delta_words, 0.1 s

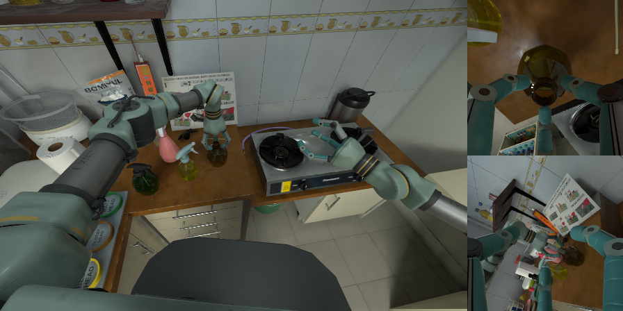R 244 374 417, -65 0 76, -2 100 -1, 72, tips 0 -44 147, 38 22 147, -38 22 147. L -76 548 544, 0 100 0, -16 0 99, 46, tips 0 31 146, 27 -15 147, -27 -16 147. Base. Head 5 49. Camera 672, 0 75 66, 100 0 0

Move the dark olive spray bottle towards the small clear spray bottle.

R right 0 open 1t500500500i500500500m500500500 L right 0 close 9t500495500i495503500m504502500 B500500500
